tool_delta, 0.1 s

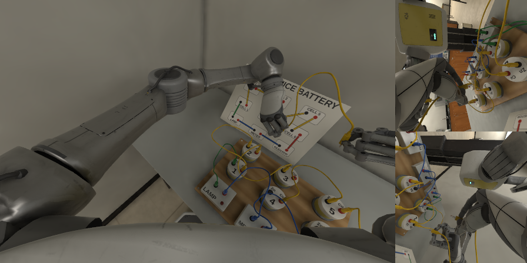R 352 287 186, -56 54 62, -74 0 -67, 0, tips 18 42 123, 20 61 124, 7 48 68, -11 46 60. L 281 392 281, 60 67 -43, 56 3 83, 0, tips 18 -39 122, 19 -61 123, 7 -48 67, -11 -47 60. Base. Camera 617, 0 81 59, 100 0 0

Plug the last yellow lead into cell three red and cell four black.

R545497522502501502500t500512495i501489494m500500500r500500500 L480512517500499503500t501489496i502511494m500500500r500501500 B500500500
